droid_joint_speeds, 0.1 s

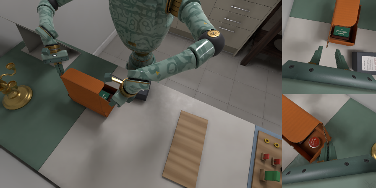R joints 75 49 -71 102 87 -68 18, 584 -179 180, 47 38 -79, 76 -64 15, 2. L joints 107 42 -104 83 132 -65 -39, 593 164 230, 19 -48 -86, -98 -3 -20, 39. Torso joints 328. Base. Camera 787 391 803, -42 -21 -88, -47 88 1

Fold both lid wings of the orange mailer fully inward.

[0.00, 0.00, 0.00, 0.00, 0.00, 0.00, 0.00, 1.00, 0.00, -0.01, 0.00, -0.01, 0.00, 0.00, 0.00, 0.64, 0.000, 0.000, 0.000, 0.00]
